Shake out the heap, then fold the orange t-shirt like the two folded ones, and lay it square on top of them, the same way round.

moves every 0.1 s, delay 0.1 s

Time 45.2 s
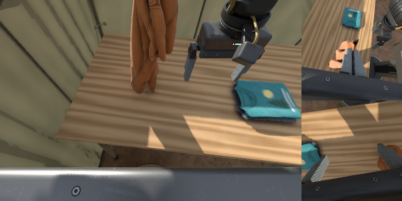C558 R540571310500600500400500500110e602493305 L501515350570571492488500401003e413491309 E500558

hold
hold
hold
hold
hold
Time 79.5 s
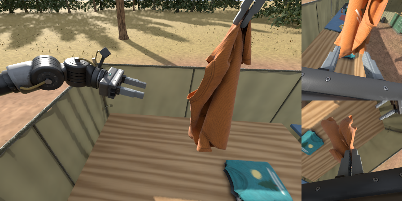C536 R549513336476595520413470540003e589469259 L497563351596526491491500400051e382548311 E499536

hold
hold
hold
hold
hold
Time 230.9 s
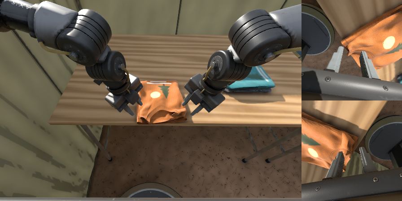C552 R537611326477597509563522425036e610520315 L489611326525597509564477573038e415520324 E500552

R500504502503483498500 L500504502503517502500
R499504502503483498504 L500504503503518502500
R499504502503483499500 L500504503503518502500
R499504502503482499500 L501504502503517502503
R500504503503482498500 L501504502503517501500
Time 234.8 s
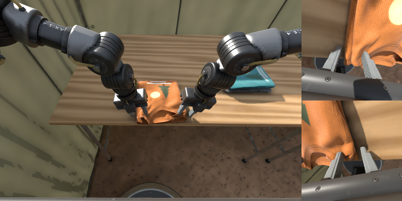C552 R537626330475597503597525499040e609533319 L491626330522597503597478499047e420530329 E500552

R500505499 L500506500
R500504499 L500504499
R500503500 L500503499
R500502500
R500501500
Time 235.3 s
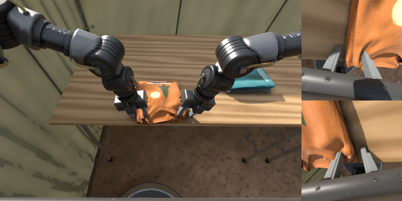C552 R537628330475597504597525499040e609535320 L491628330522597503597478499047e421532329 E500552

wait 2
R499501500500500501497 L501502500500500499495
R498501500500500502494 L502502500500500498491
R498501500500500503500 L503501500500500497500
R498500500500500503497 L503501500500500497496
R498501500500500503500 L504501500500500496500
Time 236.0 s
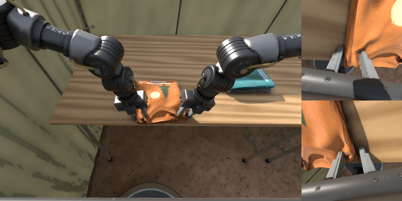C552 R536628330473596504596527499034e611536320 L491628330524597503597476499038e420532329 E500552

R498500501500500503496 L503501500500500496495
R498501501500500504500 L504501500500500495500
R498500501500500505496 L503501500500500495495
R498500500500500505500 L504501500500500494500
R498500500500500505497 L503501501500500494497
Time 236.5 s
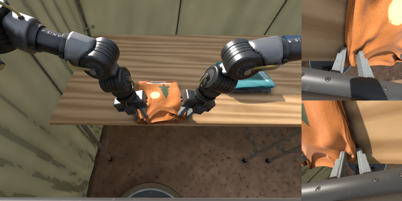C552 R535628330467594504594533499023e614538318 L493628330530595503595470498025e416535329 E500552

R498500500500500505500 L504501501500500493500
R499501500500500505497 L503501500500500493495
R498501500 L504501500500500495500
R499500500 L503500500
L503501500500500499500
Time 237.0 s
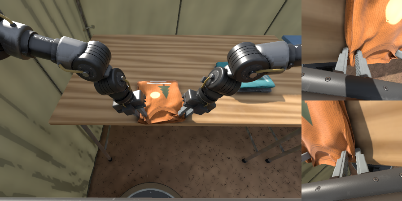C552 R534628330459591504591541499018e619541316 L494628330540592503592460498018e410539328 E500552

R499500500
hold
hold
R500501500500500500494 L501501500500500499494
R499502500 L502501500
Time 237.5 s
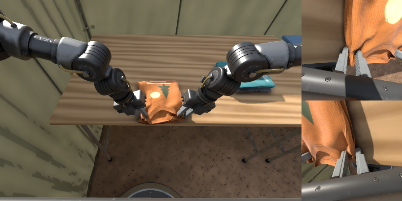C552 R534628330459591504591541499018e618541316 L494628330540591503592460498018e410539328 E500552

R498502500 L502502500
R498502500500500500496 L501501501500500500496
hold
R500501500500500500497 L500501500500500501497
hold
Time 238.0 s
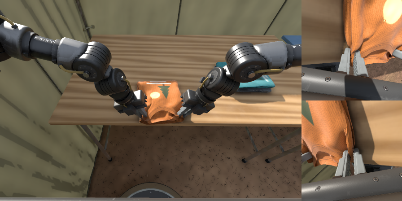C552 R533628330459591504591541499008e618541316 L495628330541591503591459498008e410540328 E500552

R500502500500500500497 L499502500
Le501498500
Re497497501 L499502500500500500497
L499502500500500500504
L499502500500500501504
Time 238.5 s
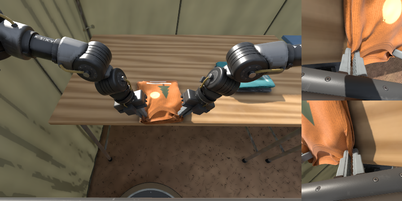C552 R533628330459591504591541499007e618541316 L495628330541591503591459498007e410539328 E500552

hold
hold
hold
hold
R500500500 L499499500
R501497501 L499496501
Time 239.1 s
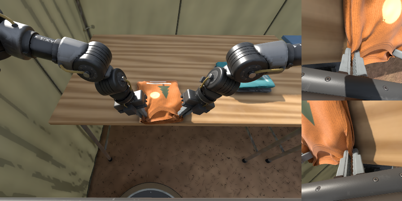C552 R533628330459591504591541500007e618540316 L495628330541591503591459498007e410539328 E500552

R501492501500500499500 L499492501
R501489501 L499489502
R500487501500500499500 L499487502
R500487501 L499487502500500501500
R500487502 L500487502
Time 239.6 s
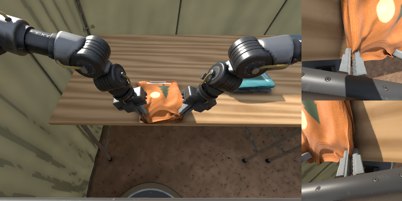C552 R533623331460591504592540499006e618536315 L495623330540591503592460498007e410534327 E500552

R500487502500500499500 L500487502
R500487502 L500487502
R500487501 L500487501
R501489501 L500489501
R501492501 L500492501500500501500
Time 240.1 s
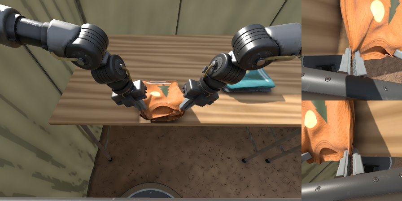C552 R534617332461592504592539499006e618532315 L495617331540592503592460498007e410530326 E500552

R500496501 L500496501
hold
hold
hold
hold
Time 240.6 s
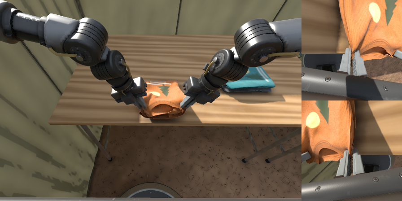C552 R534615332461592504592539499006e618531314 L495615332539592503592461498007e410529326 E500552

R500495501 L500495501e501493498
R500489503499500499500 L500490502499500500500
R500483504 L500484504499500501500
R500480506499499498500 L499481505498500502500
R501480507498499498500 L499479507498500502500
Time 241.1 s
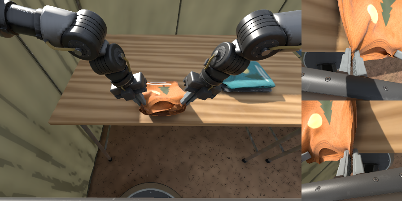C552 R534608334462593502593538499006e617526313 L495609333538593502593462499007e411523324 E500552

R501480508498500498500 L500479508498500502500
R501480508498500498500e493484498 L500480508498500502500
R500479509498500498500e492482498 L500480509498501502500
R500481509497499498500 L499480510498501502500
R500481510497499498500 L500481510497500502500
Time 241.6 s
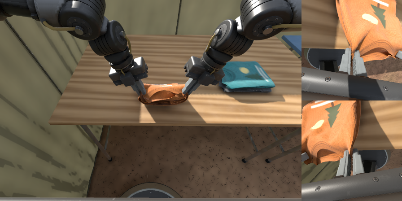C552 R534599337465594499594535498006e614520313 L495599337535594498594465499007e412518323 E500552

R500481511497500498500 L500482511497500502500
R500482512497500498500 L500482511497500502500
R500486510498499498500 L500485510498501502500
R500489508499499498500 L500489507499501502500
R500494504499500499500 L500494504499500501500
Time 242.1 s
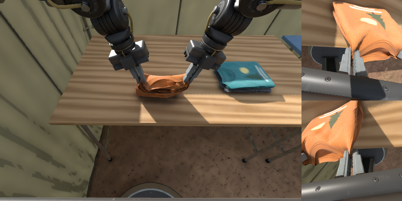C552 R534591343468595494595532498006e609514313 L495591343531595493595469500007e416512321 E500552

R500498501
hold
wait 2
R500499500 L500499500
R500494500e500493499 L500495500e501492499
R500487500e500486499 L500487500e501485499
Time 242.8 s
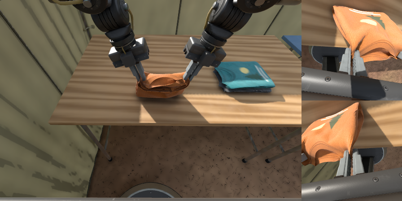C552 R534590344469595493595531498006e608513313 L495590343531595493595469500007e417511321 E500552

R500480499e500479499 L500479499e501479499
R500474499e500476499 L499474499e500476499
R500471500e500474498 L499472500e500474498
R500476500e500477499 L500476500e500477499
R500480500e500480500 L500480500e501480500
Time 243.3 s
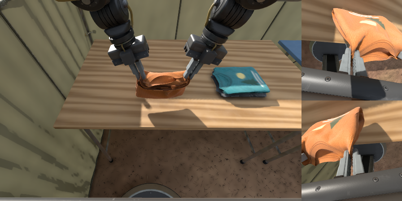C552 R534587344469595493595531498006e607511312 L495588343531595493595469500007e417509320 E500552

R500482500e500481501 L500481500e500481501
R500478500e500479500 L500479500e500479500
R500479499e500479500 L500479499e500479500
R500478499e500478500 L500479499e500479500
R500481500e500480501 L500481500e500480501
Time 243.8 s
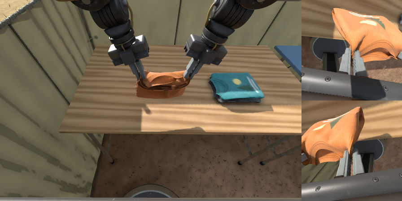C552 R534588344469595493595531498006e607511312 L495588343531595493595469500007e417510320 E500552

R500486500e500483502 L500486500e500483502
R500494500
L500499500
hold
hold
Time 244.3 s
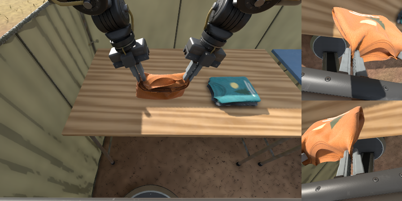C552 R534590343469595493595531498006e607512313 L495590343531595493595469500007e417511321 E500552

hold
hold
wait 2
B501500498
B503500489
B506500475
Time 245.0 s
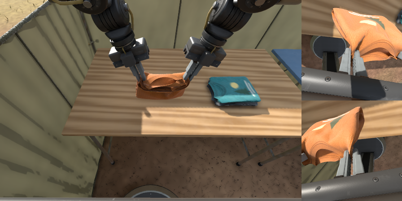C552 R534589344469595493595531498006e608512312 L495590343531595493595469500007e418511322 E500552

R502500501 B510500461
B514499449
R503501501 L503500501 B516499439
R502500500 B518499432
B520499427
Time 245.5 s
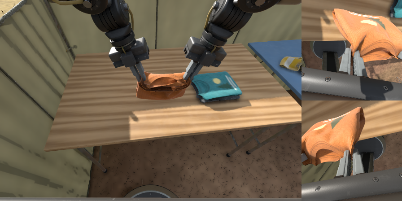C552 R534590344469595493595531498006e610512311 L495590343531595493595469500007e420511324 E500552

R501499499 L500499499500501500500 B521499423
B520498422
B520498424
B519499430
B517499439
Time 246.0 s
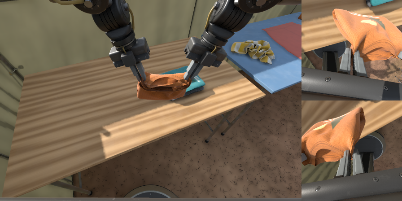C552 R535590343469595493595531498006e610512311 L495590343531595492595469500007e420511323 E500552

L498499499501500500500 B514499446
B511499457
R499499499 B508500471
L499499499 B505500485
R497499499 L497499499 B506500493
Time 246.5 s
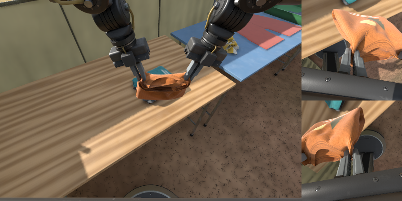C552 R534590344469595493595531498006e607512312 L495590343531595493595469500007e417510321 E500552

B515500491
B529499482
L502502504 B543499472
B553498467
B559498463
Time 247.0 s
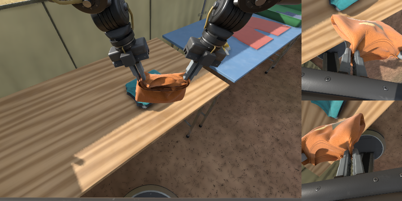C552 R534589344469595494595531498006e608512314 L495589344531595494595469500007e418511322 E500552

R501500501 B560498462
B558498464
B550498468
B540499475
B527499484
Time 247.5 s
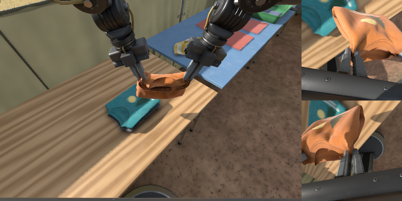C552 R534590343469595493595531498006e608512313 L495590343531595493595469500007e418510322 E500552

R498498497 L498498497 B511500493
hold
R498497495
hold
hold
